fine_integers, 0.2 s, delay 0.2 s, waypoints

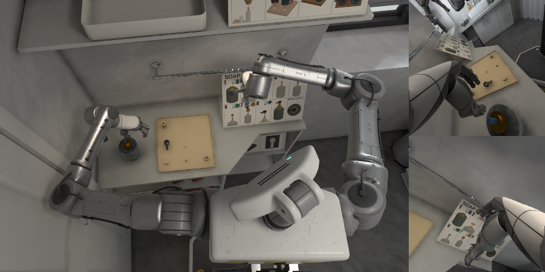R 605 8 361, 0 0 -100, 100 0 0, 104, tips 9 -10 133, 25 112 135, 7 113 135, -11 113 131. L 492 477 187, -1 0 -100, -24 97 1, 53, tips 13 -16 133, 25 -85 135, 7 -85 136, -11 -44 71. Camera -58 169 1388, 41 0 -91, 0 -100 0
60460,789,36138,-22217,-22210,49,10370,876,-996,13307,2491,11223,13492,654,11267,13535,-1140,11307,13135,49151,47696,18741,3782,-31140,-73,5289,1298,-1614,13345,2505,-8520,13508,692,-8526,13561,-1069,-4353,7127

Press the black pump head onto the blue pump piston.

60401,796,36069,-22206,-22208,24,10370,877,-993,13308,2491,11221,13493,654,11266,13535,-1140,11305,13136,52160,39697,14741,1806,-31304,-56,5346,1306,-1619,13334,2506,-8571,13579,668,-8553,13553,-1069,-4347,7107
